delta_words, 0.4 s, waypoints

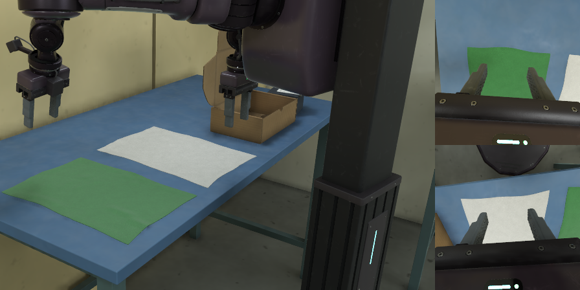R 70 411 1225, 1 100 0, -54 0 -84, 64. L -384 399 1131, -18 97 19, 51 -7 86, 64. Base. Camera 560, 2 37 93, 100 -5 0

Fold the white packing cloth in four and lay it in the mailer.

R right 0 tipaway 0 L right 0 B499511496
